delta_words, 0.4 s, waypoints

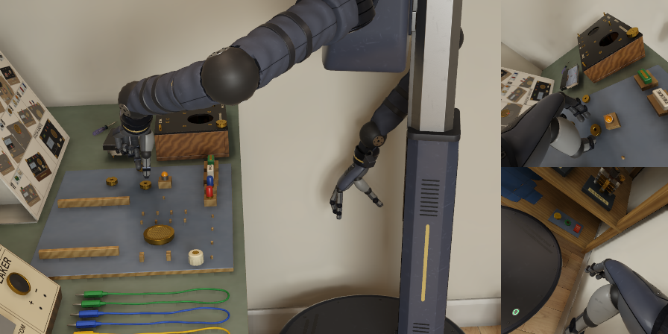R 259 1125 2025, 33 94 -4, -93 33 12, 96, tips 15 -12 123, 21 106 124, 4 106 125, -13 107 122, -28 104 102. L -257 777 1613, 0 100 0, 30 0 -96, 32, tips 15 -24 124, 24 -70 125, 7 -70 125, -10 -41 66, -21 -39 59. Base. Camera 1658, -2 44 90, 100 4 0

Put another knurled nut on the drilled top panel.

Rt500500500i500500500r500500500 L down 37 away 1 open 1t500500500i500501500m499500500r500500500l500500500 B500500500
